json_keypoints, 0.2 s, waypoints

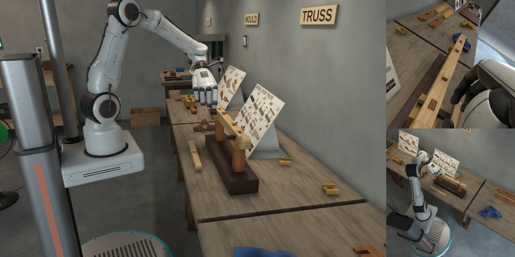R 552 33 217, 8 -5 -100, -28 -96 2, 17, tips 24 39 155, 24 94 156, 9 62 105, -14 57 94, -30 55 84. Base. Camera -18 -1046 592, 37 86 -36, 91 -41 -2
{"arm": {"points": [542.7, 38.3, 336.1, 556.9, 50.7, 216.1, 546.5, 15.1, 216.9], "thumb": [24.1, 39.5, 154.7], "index": [24.3, 93.7, 156.4], "middle": [9.2, 61.9, 105.1], "ring": [-13.8, 56.8, 94.0], "little": [-30.0, 55.3, 84.3]}, "base": [0.0, 0.0, 0.000]}

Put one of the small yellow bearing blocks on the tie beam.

{"arm": {"points": [541.8, 38.9, 359.3, 556.0, 50.9, 239.3, 545.5, 15.6, 240.2], "thumb": [24.4, 40.0, 154.7], "index": [24.6, 93.5, 156.4], "middle": [9.2, 62.0, 105.3], "ring": [-13.9, 57.3, 93.6], "little": [-29.7, 55.2, 84.3]}, "base": [0.0, 0.2, 0.000]}
